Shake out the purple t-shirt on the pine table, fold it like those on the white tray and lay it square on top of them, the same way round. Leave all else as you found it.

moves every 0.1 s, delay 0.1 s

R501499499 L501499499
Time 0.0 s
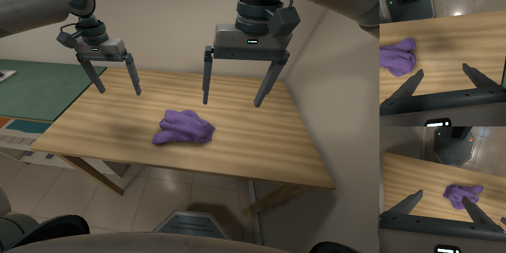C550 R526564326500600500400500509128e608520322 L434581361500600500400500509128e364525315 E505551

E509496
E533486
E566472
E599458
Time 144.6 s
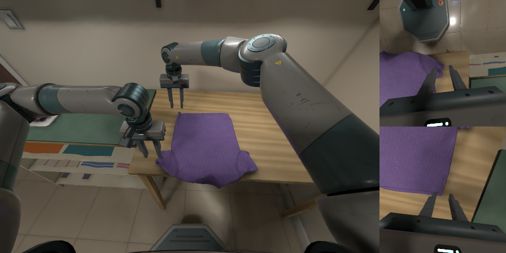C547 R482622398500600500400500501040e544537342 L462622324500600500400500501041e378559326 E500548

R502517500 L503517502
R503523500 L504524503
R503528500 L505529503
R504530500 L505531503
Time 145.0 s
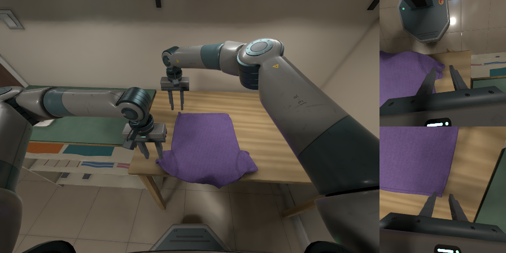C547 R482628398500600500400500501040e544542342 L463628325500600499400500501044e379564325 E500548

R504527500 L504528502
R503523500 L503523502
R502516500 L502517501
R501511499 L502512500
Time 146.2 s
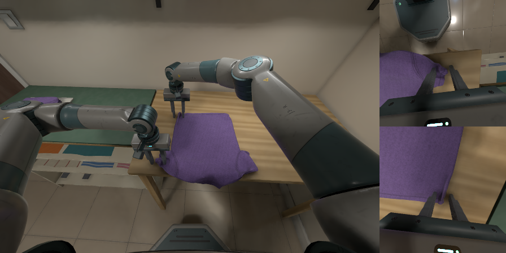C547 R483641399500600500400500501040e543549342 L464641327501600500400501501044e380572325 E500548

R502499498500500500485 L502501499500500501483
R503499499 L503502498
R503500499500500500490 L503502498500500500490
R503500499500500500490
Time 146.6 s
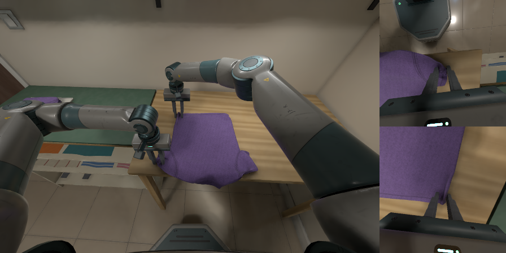C547 R483641399500600500400500501015e543549342 L465641327500600500400500501017e381572325 E500548

R503500499500500500494 L502502499500500500492
L503501499
R502499499500500501495 L503502499499500501495
R503499499 L503502499
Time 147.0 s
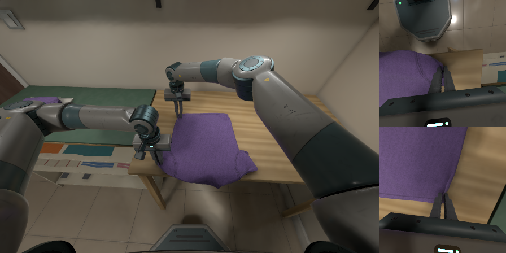C547 R484641399500600500400500501003e544549343 L466641327501600501400501501003e381572326 E500548

L503502499
hold
L502502498500500500500
R501500499500500500490
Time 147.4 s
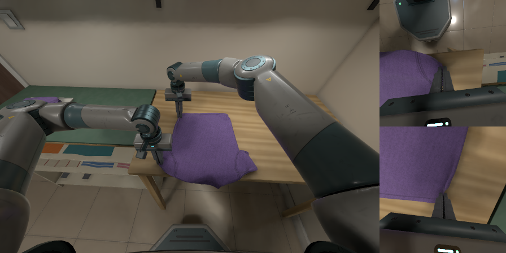C547 R485641399500600500400500501003e545549343 L466641327500600500400500501003e382572326 E500548

hold
hold
hold
R501498499 L501498498500500501500
R501496499501500502500 L501495498500500502500
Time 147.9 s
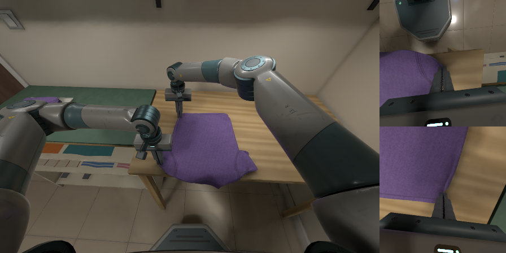C547 R485641399500600500400500501003e545549343 L466641327500600500400500501003e382572326 E500548

R502494499501500503500 L502491499500500503500
R502493499500500504500 L504487499500500503500
R503492499500500505500 L505484499500500503500
R503492498500500505500 L506483499500500504500e513486511
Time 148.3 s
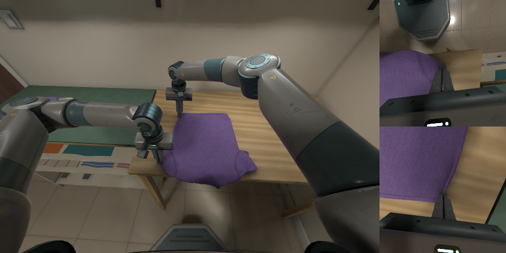C547 R485639399496600500400496501003e548548343 L467637327497600501400497501003e385570328 E500548

R503491498500500506500e514495501 L508482498500500504500
R504490498500500506500 L510481499500500505500
R506490499500500507500 L513481499500500505500
R507490499500500507500 L516481499500500505500
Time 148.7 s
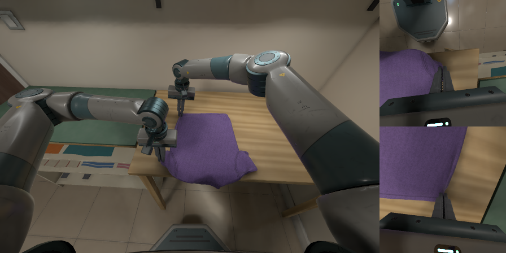C547 R486637398490599500401490501003e554546343 L470632326492600500400492501003e391565332 E500548

R508490499500500507500 L519480499500500505500
R509489499500500508500 L521480498500500505500e534476517
R510490498500500508500 L524481498500500506500e538469517
R511490499500500508500 L526482498500500506500e540472516
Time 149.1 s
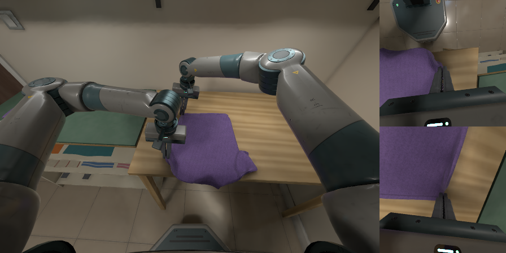C547 R488634398482598500402482501003e560544343 L475626326487599501401487501003e399560336 E500548

R511490499500500508500 L529483498500500506500
R512493498500500508500 L531487498500500506500
R513493499500500508500 L533488498500500506500e547470511
R514493499500500508500 L534490498500500506500e550470508
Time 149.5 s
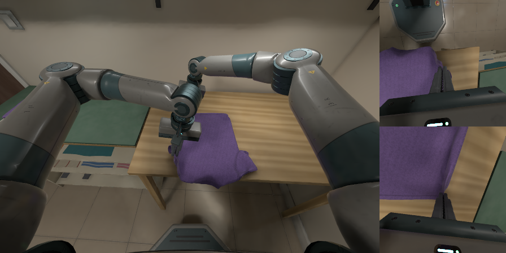C547 R492631398473596500404473501003e572545342 L486621326479598500402479501003e418550342 E500548

R514495499500500509500 L534493498500500506500
R514497498500500509500 L534496498500500506500
R513497499500500508500e524509495 L534498499500500505500e549489502
R512499499500500508500e522509495 L532502498500500505500e547484500
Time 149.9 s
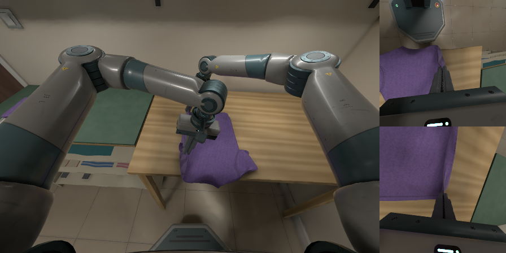C547 R497629398463593501407463501003e582546340 L497618325472596500404472501003e435542344 E500548

R511501499500500508500 L530505498501500505500e547487498
R511502499500500508500 L528508498501500505500
R510502499500500508500 L526509499500500505500
R509503499500500508500 L524511499500500505500
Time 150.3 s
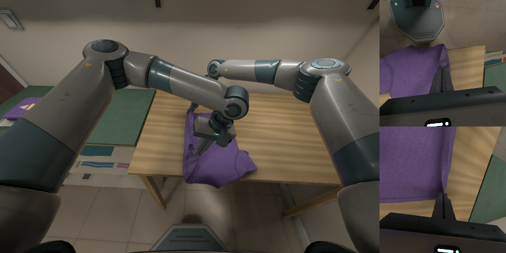C547 R500630398455589500411455501003e589551338 L507621325466594500406466501003e450540343 E500548

R508504499500500507500 L520513499500500505500
R506505498500500507500 L517514498501500505500
R505505498500500507500 L514514499501500505500
R504505499500500506500 L512514498501500504500
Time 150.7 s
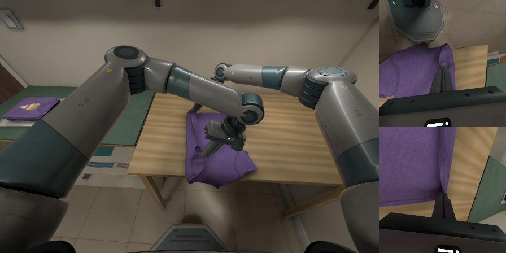C547 R503632398448585500415448501003e595555336 L514626325460592500408460501003e460544342 E500548

R503505499500500506500 L509515499500500504500
R502505499501500505500 L506515499500500504500
R501506499500500505500 L504514499
R500505499500500505500 L503512499500500503500
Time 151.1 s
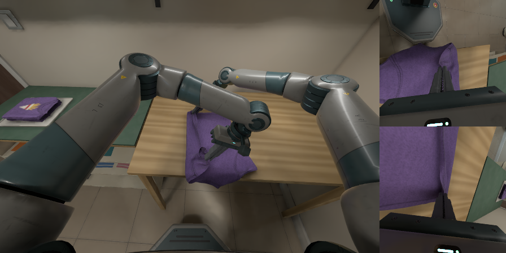C547 R504634398442582501418442501003e598560335 L517631325456590500410456501003e466548340 E500548

R500504499500500504500 L502511499
R500504499500500504500 L501510499500500503500
hold
hold
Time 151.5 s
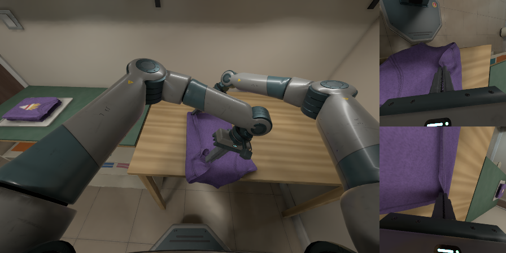C547 R504636398439579500421439501003e599562334 L517634325453588500412453501003e469550340 E500548

L499500499
hold
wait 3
R497499498 L497499499
hold
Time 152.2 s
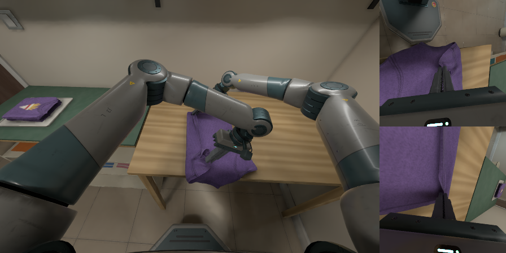C547 R504636398438579500421438501003e599563334 L517635325453588500412453501003e469551339 E500548

hold
hold
hold
R499499499501500500510 L499499499501500500510
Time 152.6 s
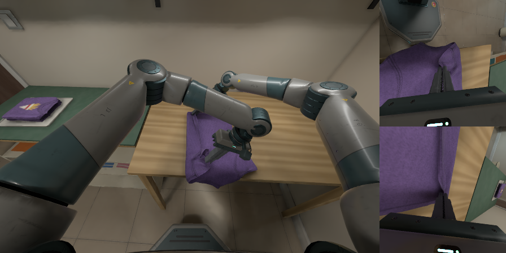C547 R504636398438579500421438501003e599563334 L517635325453588500412453501003e469551340 E500548

R500498499501500500507 L500499499501500500507
hold
hold
L499499499500501500497
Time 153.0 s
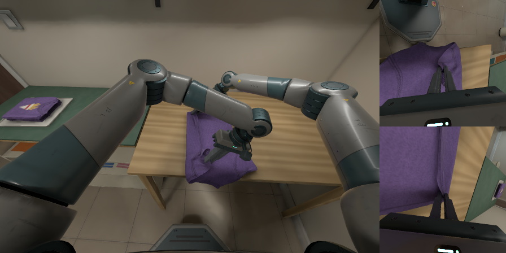C547 R504636398438579501421438501009e599563334 L517635325453588501412453500010e469550340 E500548

hold
L499499499500500500505
R499499499
hold
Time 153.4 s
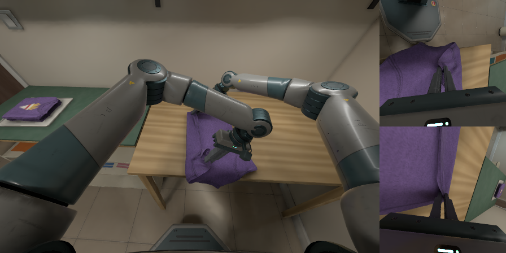C547 R504636398438579501421438501009e599563334 L517635325453588501412453501010e469550339 E500548

hold
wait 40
R499499499500500500513 L499499499500500500512
R500499499 L500499499
R501498499500500500503 L501498499500500500503
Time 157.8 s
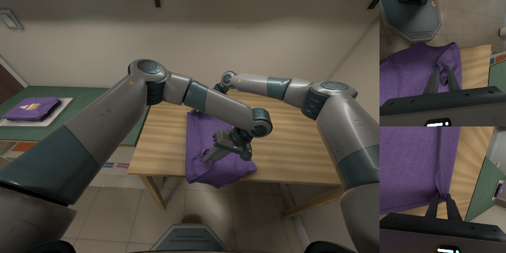C547 R504636398438579501421438501022e599563334 L517635325453588501412453501022e469550339 E500548

R504496499 L504496499
R508493499500500500503 L508492499
R513489499 L512488499
R517486499 L516484499500500499504
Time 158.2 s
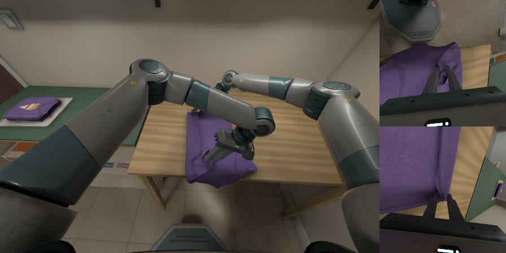C547 R506634398438579501421438501028e601563333 L520633325453588500412453501025e471550339 E500548

R518485499 L517483499
R516485498500500499504 L517483498500500499503
R513485498500500497500 L514485498500500499500
R511486498500500495500e501484501 L512487497500500497500
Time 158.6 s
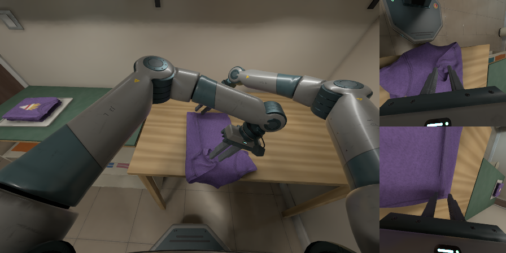C547 R512630398439579501421439501032e605560331 L525627325453588500412453501032e475547337 E500548

R509487496500500491500e496477503 L511489495500500494500
R507487495500500487505 L510489492500500490505
R506487493500500483500 L509489490500500487500
R506488492500500480500 L509490488500500485500
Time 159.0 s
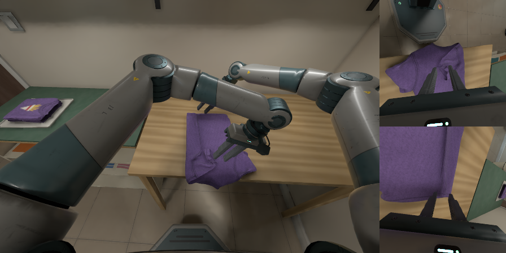C547 R515628397449586501414449501037e603553333 L529626323462592500408462501037e473546338 E500548

R507488492500500478500 L508490488500500484500
R506487492500500476503 L508490487500500483504
R506488493500500476500 L507491486500500483500
R504489493499500477500 L507492487500500483500
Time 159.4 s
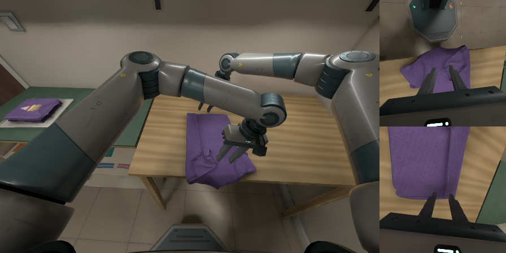C547 R517624395473596501404473501040e595541336 L532623319480598501402480501041e465546341 E500548

R504491493499500479500e461474508 L506493488500500484500
R504492494500500481500 L505494490500500486500e475504505
R503493495500500486500 L503496492499500490500
R501494496500500490500 L502496494499500493500
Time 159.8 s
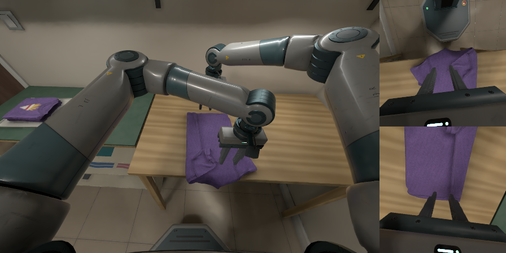C547 R519620393493600500400493501040e587532338 L534620316495600501400495501041e459545342 E500548

R501497497500500494500
R500499498 L500499497500500498500
hold
hold
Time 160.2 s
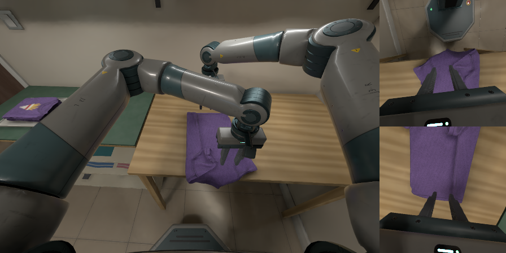C547 R519619392500600500400500501040e582529338 L535619315500600500400500501041e455545343 E500548

hold
B500499500
B501491500
B503477500
B506462500
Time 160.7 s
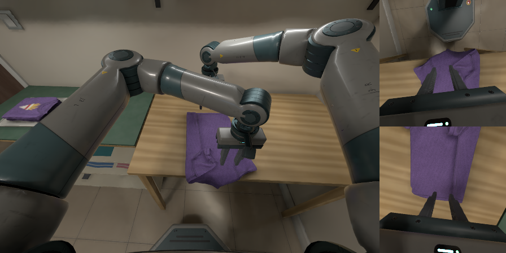C547 R520619393500600500400500501040e583529338 L535619315500600500400500501041e457545343 E500548

B507451499
B508445499
B507447499
B506455500
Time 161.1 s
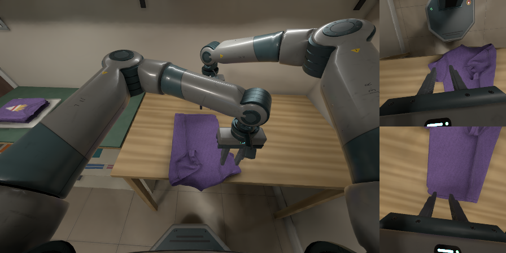C547 R519620393500600500400500501040e584529338 L535619315500600500400500501041e458545343 E500548

B505468500
B503483500
hold
hold
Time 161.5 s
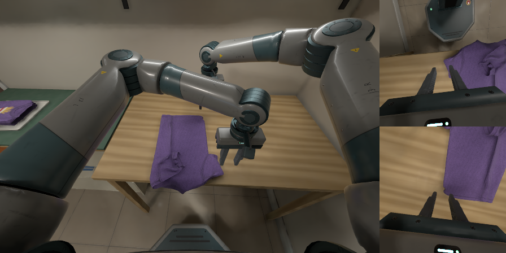C547 R518619392500600500400500501040e579529338 L534619314500600500400500501041e453545342 E500548

hold
L502499499
hold
hold
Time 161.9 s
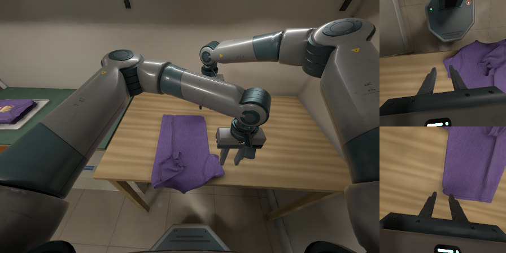C547 R520619393500600500400500501040e582529338 L535619315500600500400500501041e456545343 E500548

L499499499
hold
hold
hold
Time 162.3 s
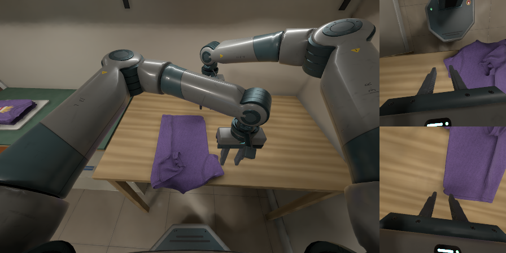C547 R519619392500600500400500501040e582529338 L535619315500600500400500501041e456545343 E500548

hold
R499504499 L498504499
R499510498 L497511500
R498520498 L496521501
R498528498 L495528502
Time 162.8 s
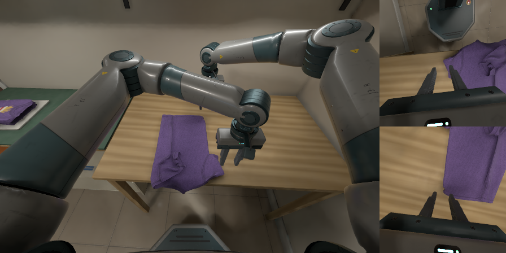C547 R519621392500600500400500501040e581531339 L534621315500600500400500501041e455547343 E500548

R497533497 L494534502
R498534497 L494535502
R498531497 L495533501
R498526498 L496527500
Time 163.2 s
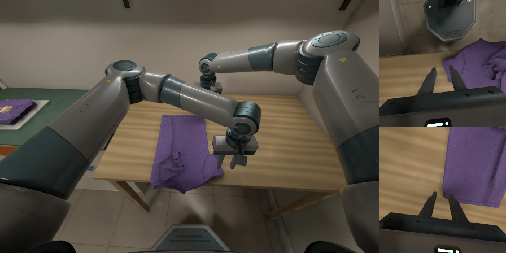C547 R519632392500600500400500501040e580538340 L533633316500600500400500501041e454555343 E500548

R499519498 L497519500
R499513499 L498513499
R500509499 L499509499
R499507499 L500507499
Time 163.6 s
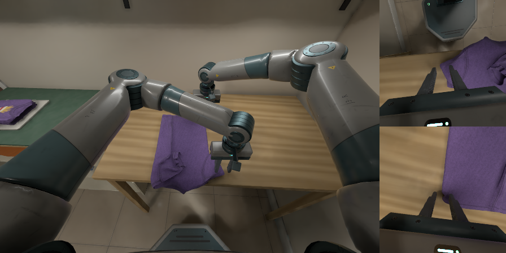C547 R519639392500600500400500501040e580541340 L532639316500600500400500501041e453559343 E500548

R499504499 L500504499
R499502499 L499503499
hold
R500500499
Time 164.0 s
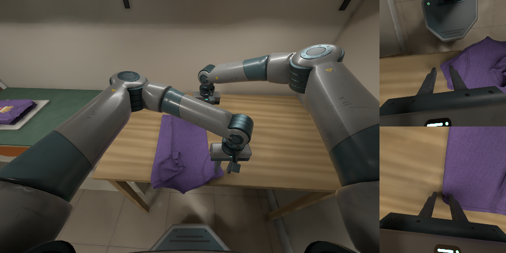C547 R519641392500600500400500501040e580542341 L532641316500600500400500501041e453560343 E500548

hold
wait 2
R498500499500500500493 L499502499500500499492
R498500499500500500485 L498502499500500499484
R497500499 L497502499
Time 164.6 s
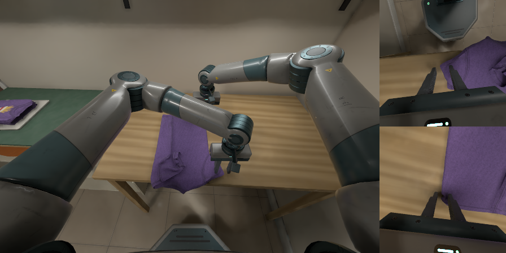C547 R518641392500600500400500501025e580542341 L532641316500600500400500501041e453560343 E500548

R497500499500500500492 L496503499500500500475
R496500499
R496500499500500500491 L497502500500500500491
R496500499 L497503500
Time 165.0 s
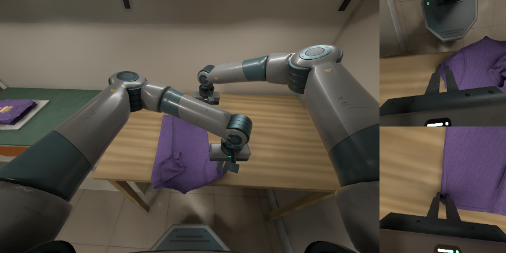C547 R517641392500600500400500501007e579543341 L531641316500600500400500501009e453560343 E500548

R496501499500500500495 L497503500500500500495
L496503499500500500495
R496500499 L496503499
hold
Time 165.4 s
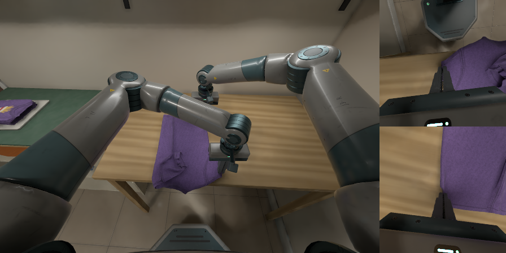C547 R517641392500600500400500501003e578543341 L531641316500600500400500501003e452560343 E500548

hold
L497503500500500500490
hold
hold
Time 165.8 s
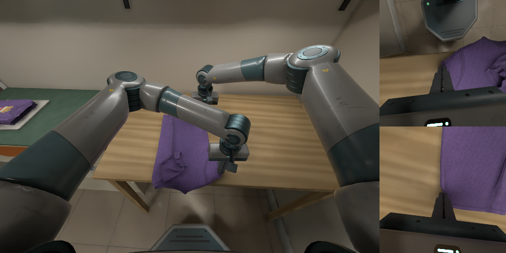C547 R516641392500600500400500501003e578543341 L531641316500600500400500501003e451560343 E500548

R499499499500500499500 L497500499
R499497499500500498500 L497496499500499499500
R498496499500500497500 L497492500500499498500
R498494499500500496500 L497489500500500497500
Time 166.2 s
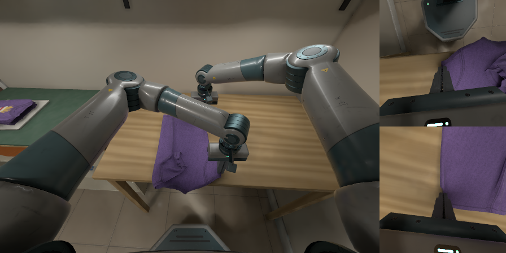C547 R516641392501600500400501501003e577542341 L530640316501600500400501501003e450560343 E500548

R497492499500500496500e485493502 L496485499500500496500
R497491499500500496500e484492502 L494484499500500496500
R496490499500500495500e484493501 L492482499500500495500
R496491499500500495500 L490482499500500495500
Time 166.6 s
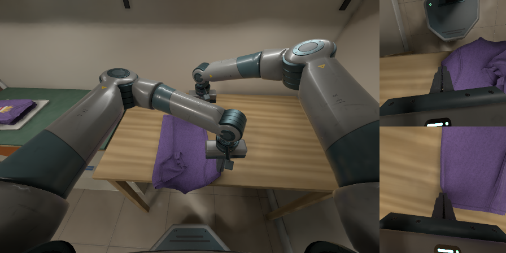C547 R515638392506600500400506501003e573539342 L528635316506600500400506501003e445557344 E500548

R495490499500500494500 L488481499500500495500e477490501
R493490499500500494500 L485481500500500495500e472489501
R491489499500500494500 L483480500500500495500
R491489499501500494500 L480480500500500494500
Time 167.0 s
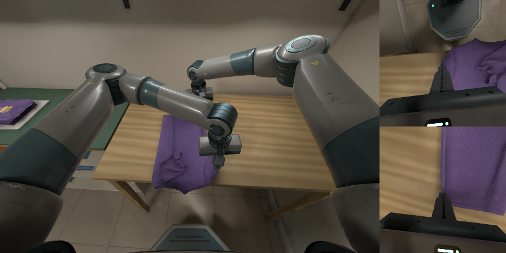C547 R513635392512599500401512501003e567537342 L524629316512599500401512501003e437554344 E500548

R489490499500500494500 L477481499500500494500
R489491499500500493500 L474482499500500494500
R487491500500500493500 L472484500500500494500
R487492500500500493500 L470486500500500494500
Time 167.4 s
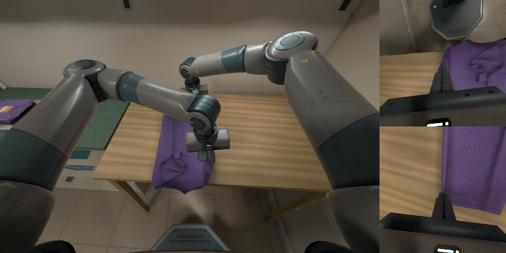C547 R510632392520598499402520501003e559536342 L516623317519598500402519501003e424551343 E500548

R486492500500500493500 L469488500500500494500
R486494499500500493500 L468490500500500494500
R485495499501499493500 L467492500500500494500
R486496499501499493500 L467495500499500494500
